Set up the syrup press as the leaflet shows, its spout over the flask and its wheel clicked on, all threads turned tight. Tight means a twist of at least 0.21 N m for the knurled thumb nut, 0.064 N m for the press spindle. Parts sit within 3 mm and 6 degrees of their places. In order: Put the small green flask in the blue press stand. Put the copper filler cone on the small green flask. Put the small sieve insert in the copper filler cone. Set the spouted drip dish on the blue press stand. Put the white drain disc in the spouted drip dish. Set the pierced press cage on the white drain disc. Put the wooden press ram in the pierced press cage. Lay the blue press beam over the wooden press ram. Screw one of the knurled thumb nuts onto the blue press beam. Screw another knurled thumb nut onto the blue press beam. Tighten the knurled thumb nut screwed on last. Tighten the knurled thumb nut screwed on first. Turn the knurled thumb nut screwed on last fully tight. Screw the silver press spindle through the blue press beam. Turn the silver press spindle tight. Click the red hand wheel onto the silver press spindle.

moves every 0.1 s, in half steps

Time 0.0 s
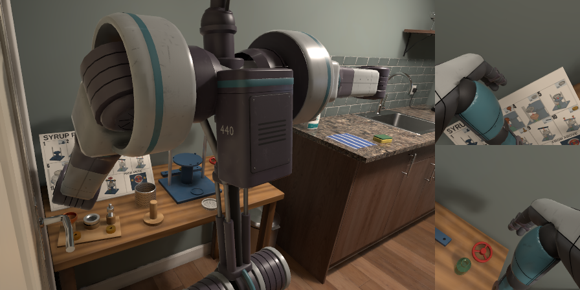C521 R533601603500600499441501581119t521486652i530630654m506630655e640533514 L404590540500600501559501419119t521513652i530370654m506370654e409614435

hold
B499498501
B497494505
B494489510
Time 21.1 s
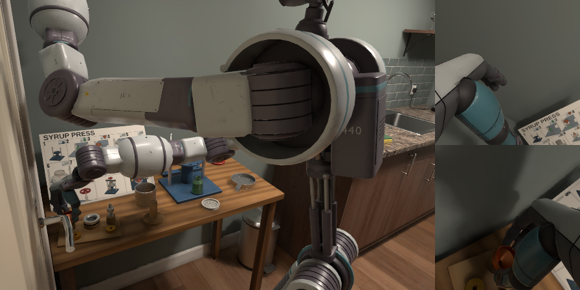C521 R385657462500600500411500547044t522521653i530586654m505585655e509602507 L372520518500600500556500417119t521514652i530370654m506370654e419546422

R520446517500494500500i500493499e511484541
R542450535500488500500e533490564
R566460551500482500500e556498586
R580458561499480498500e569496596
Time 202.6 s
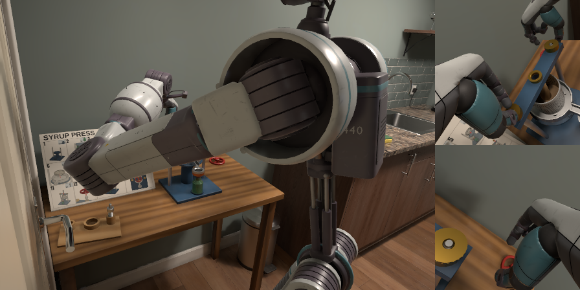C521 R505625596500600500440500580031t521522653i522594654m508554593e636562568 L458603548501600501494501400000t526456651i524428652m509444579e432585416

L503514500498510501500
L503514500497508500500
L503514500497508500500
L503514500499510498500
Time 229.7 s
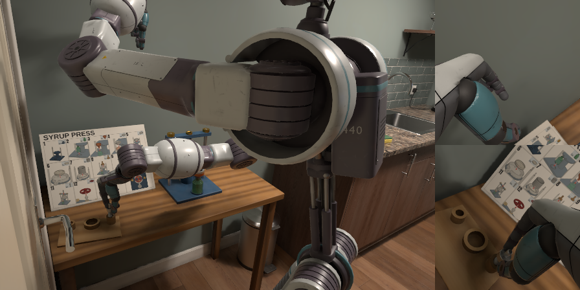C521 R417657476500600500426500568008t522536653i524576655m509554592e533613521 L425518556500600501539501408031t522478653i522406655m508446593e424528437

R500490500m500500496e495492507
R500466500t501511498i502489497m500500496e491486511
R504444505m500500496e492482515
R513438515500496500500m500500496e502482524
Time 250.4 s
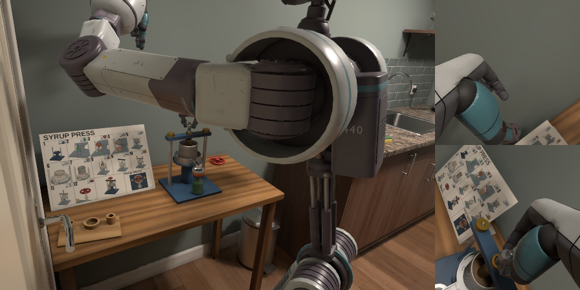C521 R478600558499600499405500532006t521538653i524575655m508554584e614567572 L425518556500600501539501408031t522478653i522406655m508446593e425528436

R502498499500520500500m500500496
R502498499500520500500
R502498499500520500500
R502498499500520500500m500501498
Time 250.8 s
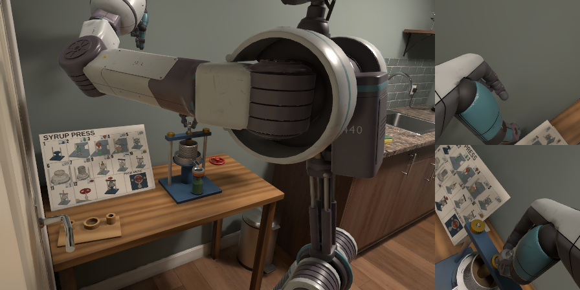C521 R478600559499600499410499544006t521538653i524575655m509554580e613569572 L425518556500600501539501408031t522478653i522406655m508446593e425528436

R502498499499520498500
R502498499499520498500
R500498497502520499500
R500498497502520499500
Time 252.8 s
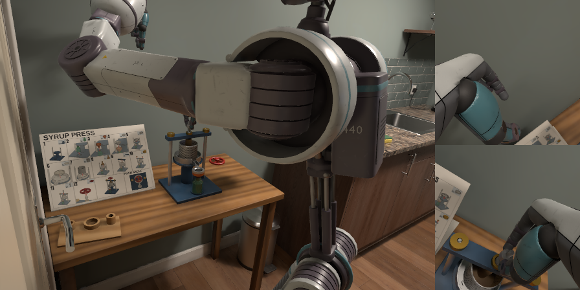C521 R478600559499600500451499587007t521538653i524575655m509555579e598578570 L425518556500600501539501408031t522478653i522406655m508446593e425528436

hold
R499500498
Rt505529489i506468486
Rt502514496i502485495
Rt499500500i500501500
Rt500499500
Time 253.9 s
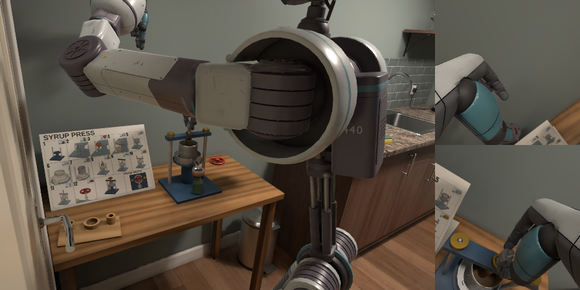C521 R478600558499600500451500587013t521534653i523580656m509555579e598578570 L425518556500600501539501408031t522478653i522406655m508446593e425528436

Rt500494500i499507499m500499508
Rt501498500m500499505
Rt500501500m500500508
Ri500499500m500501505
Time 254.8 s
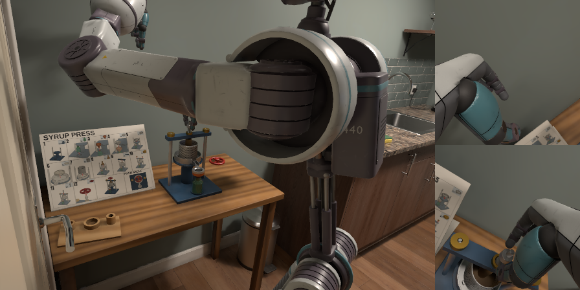C521 R478600558499600500451500587020t521530653i522586655m509555592e598578570 L425518556500600501539501408031t522478653i522406655m508446593e425528436

R499498498500470500500m500500501
R500498500502462499500
R501498502500462500500
R501498502500462500500
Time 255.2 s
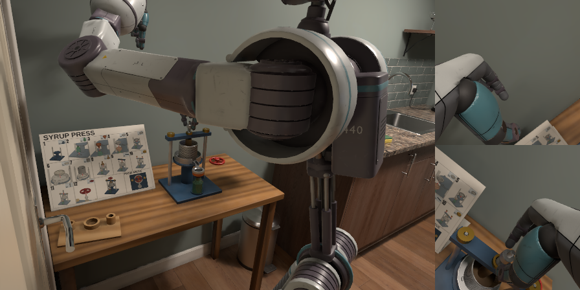C521 R478600558500600500432500573020t521530653i522586655m509554593e603575571 L426518556500600501539501408031t522478653i522406655m508446593e425528436

R500498503500462500500
R498500501500462500500
R498500501498462501500
R501502502498462501500
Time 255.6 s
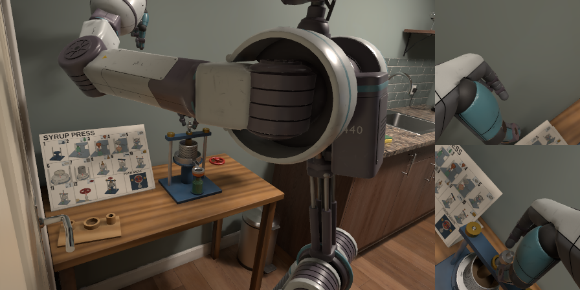C521 R478600558500600500415500552020t521530653i522586655m509554593e610571572 L425518556500600501539501408031t522478653i522406655m508446593e425528436

R501500502498462501500
R500500500500464500500
R500500503500464500500
R500500500500462500500
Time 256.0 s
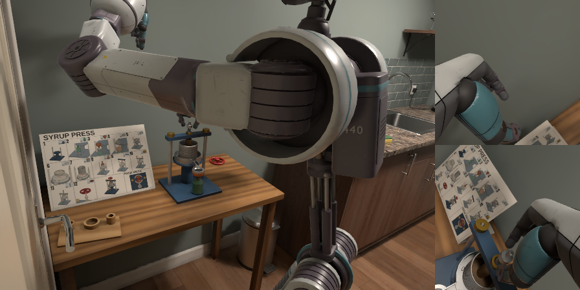C521 R478600558500600501404500528020t521530653i522586655m509554593e614568572 L426518556500600501539501408031t522478653i522406655m508446593e425528436

R500500500500462500500
R500500503500462500500
R500500503499462498500e502486506
R498500501497464500500
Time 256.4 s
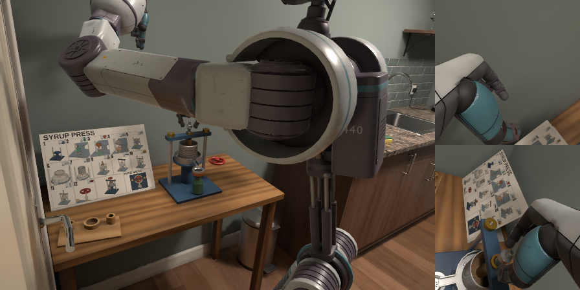C521 R478600558500600501400500504020t521530653i522586655m509554593e615565573 L425518556500600501539501408031t522478653i522406655m508446593e425528436

R499500498500464500500
R499500498500462500500
R500500500500462500500
R500500500499462498500
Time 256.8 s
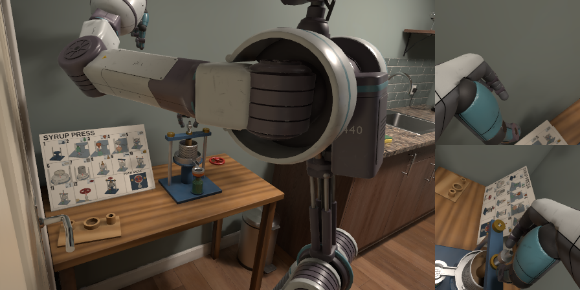C521 R478600558499600501403500474020t521530653i522586655m509554593e613565574 L425518556500600501539501408031t522478653i522406655m508446593e425528436

R498500501499464498500
R498500501500464500500
R500500500500462500500
R500500500502462499500
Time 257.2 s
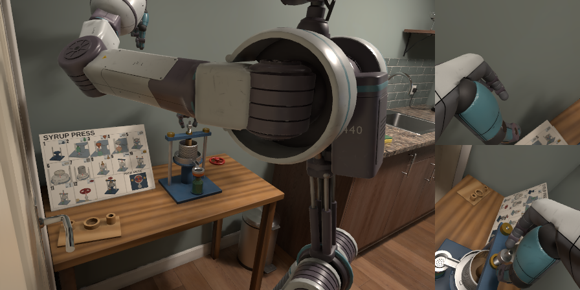C521 R478600558499600500414499450020t521530653i522586655m509554593e609566574 L425518556500600501539501408031t522478653i522406655m508446593e425528436

R498500501500462497500
R499500498500462497500
R500500500499466498500
R500500500500478500500
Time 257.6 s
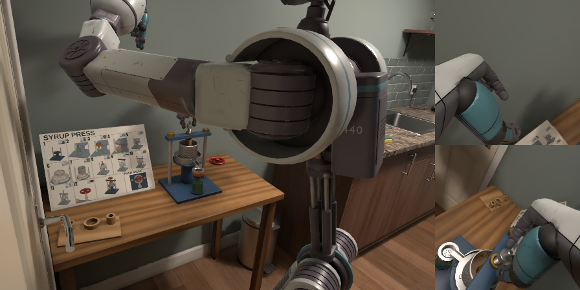C521 R478600558500600501428500431020t521530653i522586655m509554593e602568574 L425518556500600501539501408031t522478653i522406655m508446593e425528436

hold
R500500500
hold
Rt500501500i500499500
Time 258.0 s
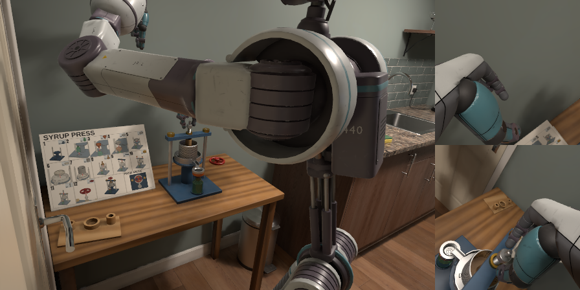C521 R478599558499600501433500426020t521530653i522586655m509554593e601568574 L426518556500600501539501408031t522478653i522406655m508446593e425528436

Rt500504500i500496500
hold
Rt500504500i501496500
Rt500503500i501496500
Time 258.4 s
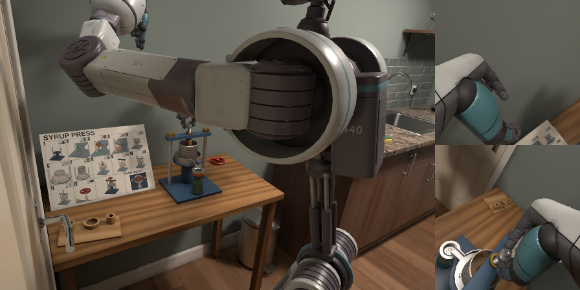C521 R477600558499600501433500426013t521534653i523582655m509554593e601568574 L425518556500600501539501408031t522478653i522406655m508446593e425528436

Rt500503500i500496500
Rt500503500i500496500
Rt500503500i500496500
Rt500498500i501496500
Rt500504499i500496499
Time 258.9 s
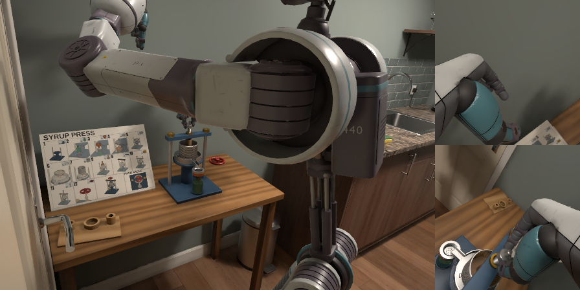C521 R477599558499600501432500426010t521535653i524577655m509554593e601568574 L425518556500600501539501408031t522478653i522406655m508446593e425528436

Rt501516496i502486495m500500497
Rt502527491i504475490m500499496
R501500502500502500500t503530489i505472488m500500496
R500500500500508500500t504531489i506471488m500500496
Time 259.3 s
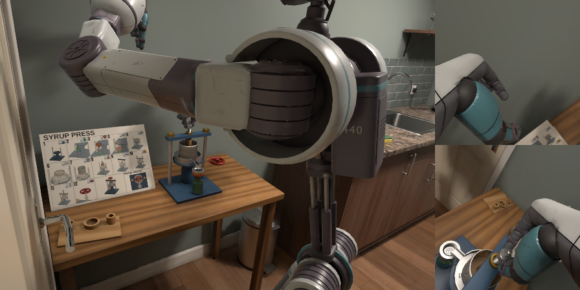C521 R477600559500600500432500427006t521539652i524575654m509554588e601568574 L425518556500600501539501408031t522478653i522406655m508446593e425528436

R500500500500518500500i506470487m500500496
R503500500500524500500t505531488m500500496
R503500500500526500500t505532488i506470487m500500496
R502500499500528500500m500500496
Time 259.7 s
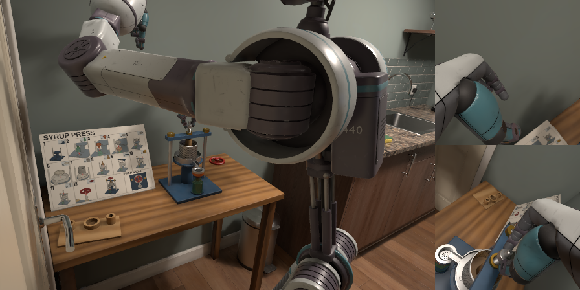C521 R477600559500600500420500439006t520539653i524575654m509555583e605567574 L425518556500600501539501408031t522478653i522406655m508446593e425528436

R502498499500528500500m500500496e527486501
R502500499500528500500m500500497
R502498499500528500500m500501498
R502498499501524502500
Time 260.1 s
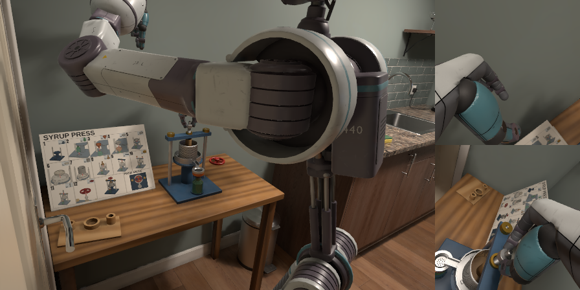C521 R478600559501600500410501457006t520539653i524575654m509555580e609565574 L425518556500600501539501408031t522478653i522406655m508446593e425528436

R502498499501520502500
R502498499500520500500
R502498499498520501500
R502498499500520503500
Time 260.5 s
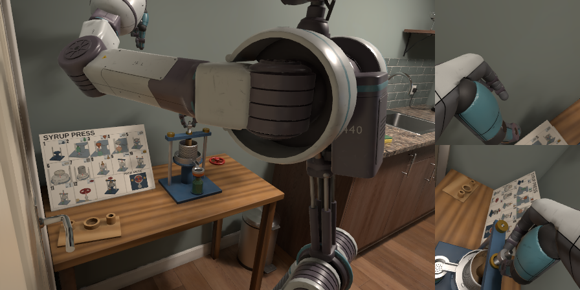C521 R478600559500600500405500469006t519539652i524575654m509555579e612564574 L425518556500600501539501408031t522478653i522406655m508446593e425528436

R502498499501520502500
R502498499500520500500
R502498499500518500500t508532488m500500499
R502498499500514500500
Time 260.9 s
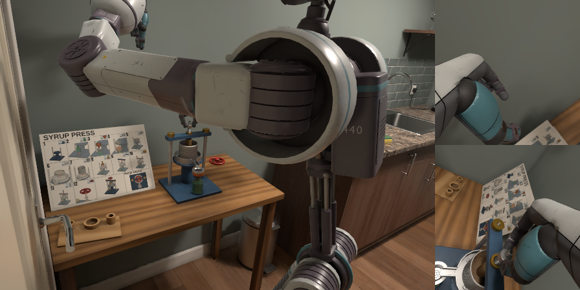C521 R478600559500600500402500482006t518539652i524575654m509556579e614564573 L425518556500600501539501408031t522478653i522406655m508446593e425528436

R502498499500510500500
R500498497500508500500
R500498497500506500500
R500498497500506500500
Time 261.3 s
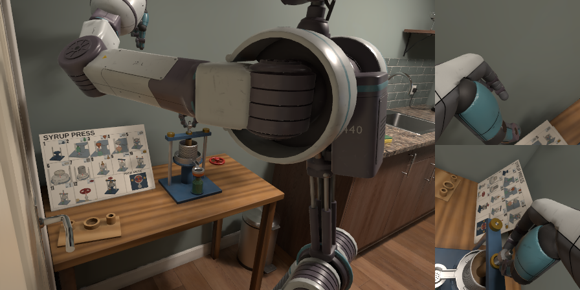C521 R478600559500600500401500488006t518539652i524575654m509555578e614564573 L425518556500600501539501408031t522478653i522406655m508446593e425528436

R502498499500506500500t510532488
R502498499500506500500
R500498497500508500500
R500498497502508499500
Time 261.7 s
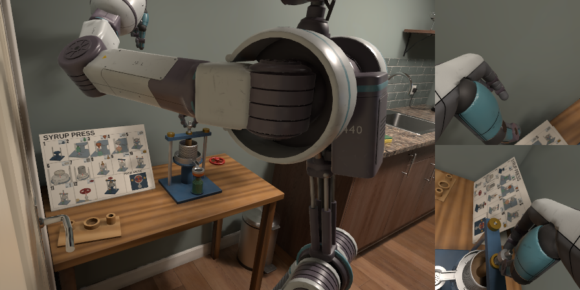C521 R478600559500600500400500493006t518539652i524575654m509555578e615564573 L425518556500600501539501408031t522478653i522406655m508446593e425528436

R500498497500506500500
R500498497500506500500
R500498497500508500500
R500498497500512500500t511532487
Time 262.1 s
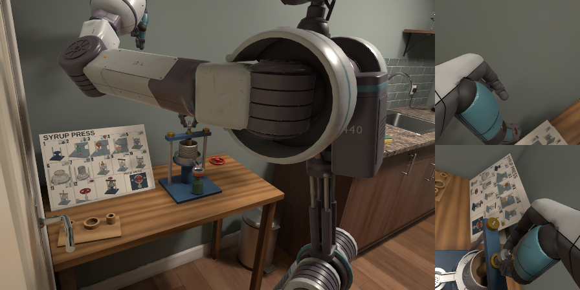C521 R478600559500600500400500498006t518539652i524575654m509555578e615564573 L425518556500600501539501408031t522478653i522406655m508446593e425528436

R500498497500516500500
R502498496500514500500
R502496496500510500500
R502500499500500500500
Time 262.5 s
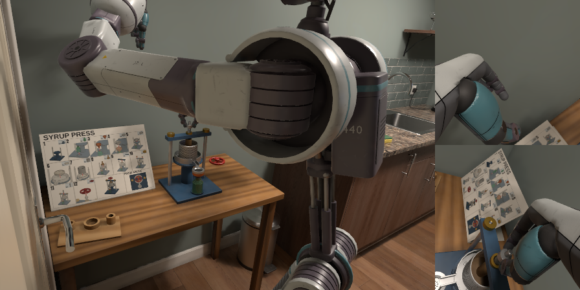C521 R478600559500600500400500506006t519539652i524575654m509555578e615564573 L425518556500600501539501408031t522478653i522406655m508446593e425528436

hold
hold
hold
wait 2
R500498497500506500500
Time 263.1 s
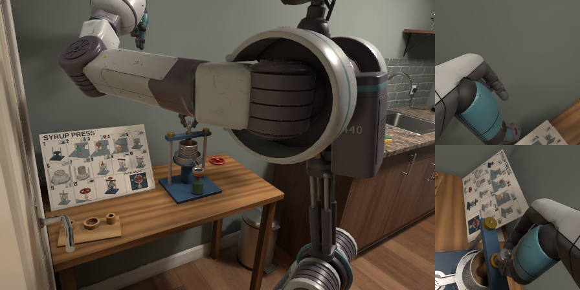C521 R478600559500600500400500504006t520539652i524575654m509555578e615564573 L425518556500600501539501408031t522478653i522406655m508446593e425528436

R500498497500514500500
R500498497500518500500
R500498497500518500500
R500500500500496500500t512532487
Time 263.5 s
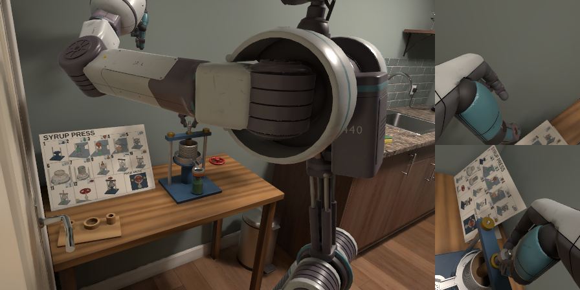C521 R478600559500600500401500513006t518539652i524575654m509555578e615565573 L425518556500600501539501408031t522478653i522406655m508446593e425528436

hold
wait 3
Rt508520494i503481494
Rt501504499i500497499
Rt500499500i500501500
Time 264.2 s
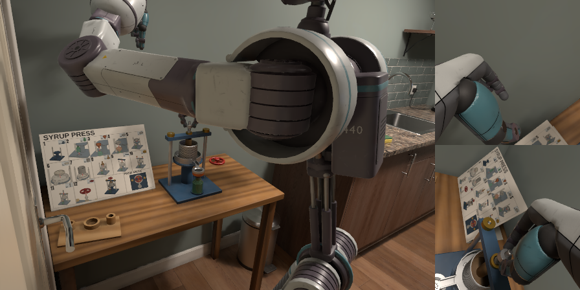C521 R478600559500600500400500509007t519538652i524576655m509555578e616565573 L425518556500600501539501408031t522478653i522406655m508446593e425528436

hold
R500498500t501500500
Rt501500500i500500499
R500496500t501496500i499503500 L500500500
R500492500t502492500i499509500m500499506
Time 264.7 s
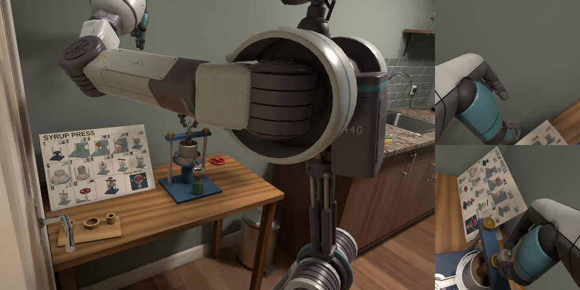C521 R478600559500600500400500510011t519536653i523579654m509555578e615565573 L425518556500600501539501408031t522478653i522406655m508446593e425528436

R502474499t502489500i498512500m500498509
R501458502t502493500i499508500m500498509
R503458519500502500500m500500508
R505474540500504500500t501500500
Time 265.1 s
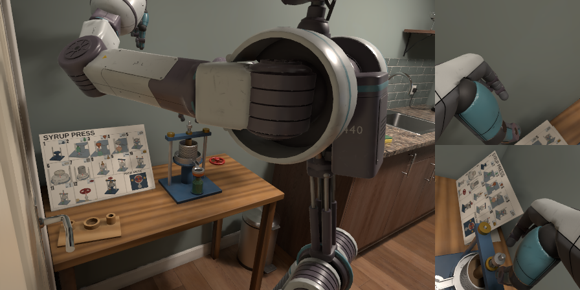C521 R478593560500600500401500510024t521526653i522589654m509553589e615562574 L425518556500600501539501408031t522478653i522406655m508446593e425528436

R512504571500508500500t500500501
R520532590500512500500m500501502
R531556597500514500500
R537564591500514500500
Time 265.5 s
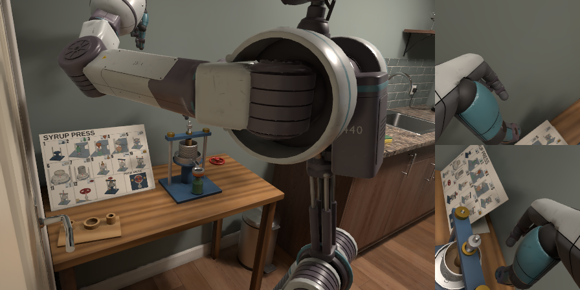C521 R481596574500600500401500516025t521526653i522589654m509554592e620561573 L425519556500600501539501408031t522478653i522406655m508446593e425528436

R541572583500514500500
R543576573500514500500
R546582568503514500500
R547586565503514500500e536492490
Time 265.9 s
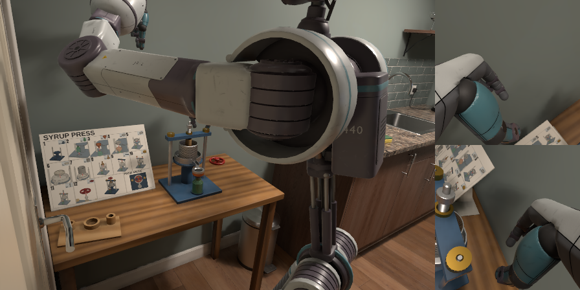C521 R491613592500600499404500527025t521526653i522589654m509555593e629560571 L425518556500600501539501408031t522478653i522406655m508446593e425528436

R546588561500514500500
R544590559500514500500
R544590559503514500500
R544590559503514500500
